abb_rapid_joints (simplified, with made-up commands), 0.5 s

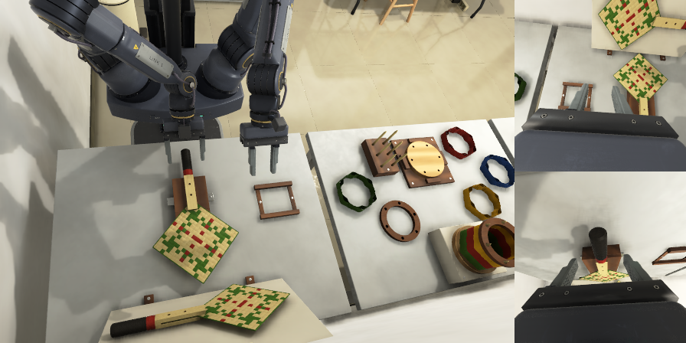R joints -26 38 26 131 -96 54 127, 377 -2 74, 61 0 -79, 0 100 0, 86. L joints -57 12 -47 112 -37 27 35, 511 180 226, 64 0 -76, 0 -100 0, 44. Torso joints 435. Base. Camera 835 -40 942, -39 25 -88, 20 96 19
T_ROB_R: MoveAbsJ [-26.3,38.2,25.7,130.7,-95.7,54.5,126.6], v10, fine, tool0;
T_ROB_R: g_MoveTo 86.2;
T_ROB_L: MoveAbsJ [-57.0,12.0,-46.7,112.5,-36.5,26.6,34.9], v10, fine, tool0;
T_ROB_L: g_MoveTo 43.7;
Set_torso [434.6];
Set_base [0.0,0.0,0.0];

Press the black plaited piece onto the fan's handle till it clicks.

T_ROB_R: MoveAbsJ [-17.7,31.7,31.9,118.9,-65.5,53.1,91.9], v100, fine, tool0;
T_ROB_R: g_MoveTo 90.2;
Set_base [0.1,0.0,0.0];
